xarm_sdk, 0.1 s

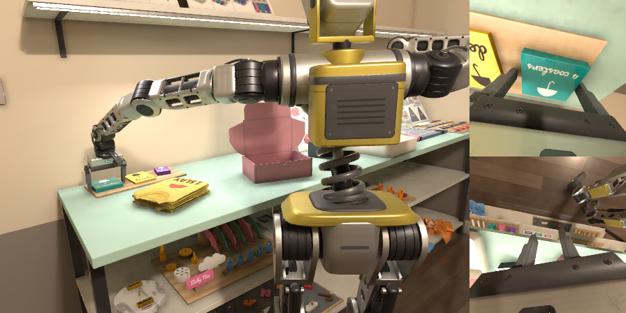R 329 -249 247, 0 0 -100, -90 44 0, 41. L 325 770 25, 24 20 -95, -65 76 0, 110. Base. Camera -764 200 387, 97 8 -24, 7 -100 -4
right.set_servo_cartesian([329.4, -248.5, 246.7, -179.9, 0.1, -116.3])
right.set_gripper_position(313)
left.set_servo_cartesian([324.7, 769.8, 24.9, -179.8, 17.9, -139.3])
left.set_gripper_position(850)
base.move(0.0, 0.0, 0.0)

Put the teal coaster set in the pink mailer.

right.set_servo_cartesian([329.3, -248.6, 246.7, -179.9, 0.1, -116.3])
left.set_servo_cartesian([324.7, 769.8, 25.4, -180.1, 17.9, -139.4])
base.move(-0.1, 0.0, 0.0)
